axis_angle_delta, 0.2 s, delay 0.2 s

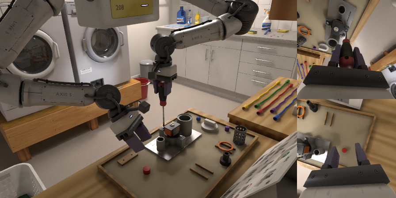R 348 -225 163, 55 25 -80, 42 -91 0, 46. L 246 -14 238, -1 0 -100, -98 -21 1, 33. Base. Camera 761 -579 570, -65 62 -43, 70 71 -4

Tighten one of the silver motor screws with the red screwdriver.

right position: 0.0 0.0 0.0
left position: 0.0 0.0 0.2; rotation: 0.00 -0.02 1.00 31.1; gripper: 0.0
base: 0.0 0.0 0.0
